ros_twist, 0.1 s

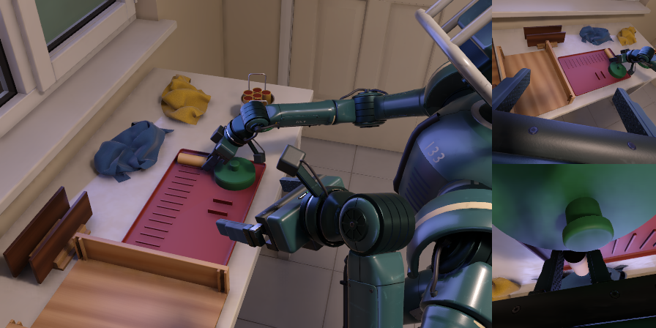R 632 -229 825, 59 3 -81, -5 100 -1, 29. L 347 259 1188, 75 -44 -50, -49 -87 4, 110. Base. Camera 202 749 1669, 25 -74 -62, -95 -32 0

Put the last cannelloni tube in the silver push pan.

right_twist: {linear: {x: 0.000, y: -0.002, z: 0.025}, angular: {x: 0.00, y: 0.00, z: 0.00}}
right_gripper: {position: 0.020}
left_twist: {linear: {x: 0.000, y: 0.000, z: 0.000}, angular: {x: 0.00, y: 0.00, z: 0.00}}
left_gripper: {position: 0.110}
cmd_vel: {linear: {x: 0.000, y: 0.000}, angular: {z: 0.00}}
